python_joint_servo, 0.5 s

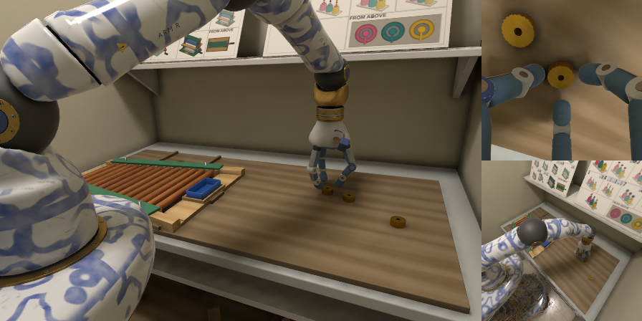R joints 37 57 19 71 -20 55 -105, 580 -260 846, 0 0 -100, 1 100 0, 35, tips 0 -26 147, 23 13 147, -22 13 147. Torso joints 539. Base. Camera -131 -392 1147, 84 43 -32, 44 -90 -5
arm.servo_j([0.652, 0.997, 0.337, 1.232, -0.344, 0.968, -1.825])
arm.gripper.move(0.035)
arm.move_thumb(0.000, -0.026, 0.147)
arm.move_index(0.023, 0.013, 0.147)
arm.move_middle(-0.022, 0.013, 0.147)
torso.move(0.539)
base.move(0.000, 0.000, 0.000)

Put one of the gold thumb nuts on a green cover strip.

arm.servo_j([0.647, 1.032, 0.329, 1.224, -0.350, 0.941, -1.823])
arm.gripper.move(0.022)
arm.move_thumb(0.000, -0.018, 0.147)
arm.move_index(0.016, 0.009, 0.147)
arm.move_middle(-0.015, 0.009, 0.147)
